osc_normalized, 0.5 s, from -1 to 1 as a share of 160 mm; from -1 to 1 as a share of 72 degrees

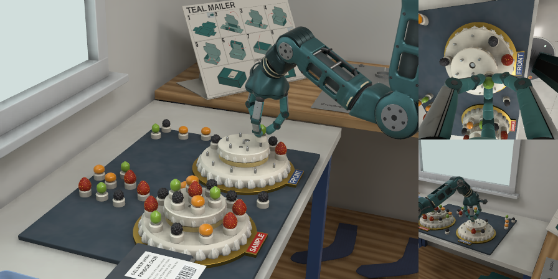R 434 -53 132, 11 -4 -99, -94 32 -12, 16, tips 0 -15 152, 14 8 152, -14 8 152. Base. Camera -253 1100 684, 54 -74 -40, -81 -59 1

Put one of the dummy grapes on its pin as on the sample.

[0.009, -0.005, -0.036, 0.000, 0.000, 0.000, 0.99, 0.000, 0.000, 0.000, 0.000, 0.000, 0.000, 0.000, 0.000, 0.000, 0.000, 0.000, 0.000]
